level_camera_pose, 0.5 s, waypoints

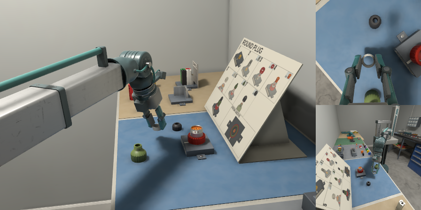R -28 403 890, 19 92 34, 87 0 -50, 29. Camera 1348, -2 36 93, 100 6 0
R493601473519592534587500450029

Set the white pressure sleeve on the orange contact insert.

R518592460523592531581499441022
